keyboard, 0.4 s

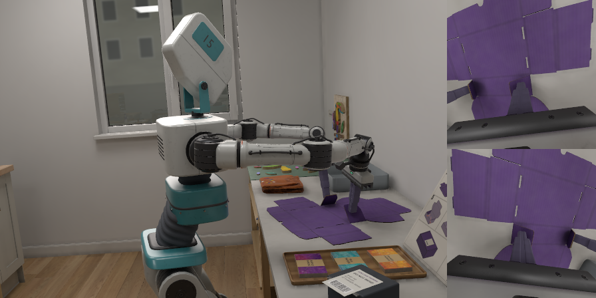R 442 509 1480, -6 97 24, -24 -25 94, 0. L 392 510 1669, 6 97 -25, -24 26 94, 0. Base. Camera 559, -1 17 99, 100 7 0

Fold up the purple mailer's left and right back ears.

R> a4 f23 w15 L> d4 f23 s15
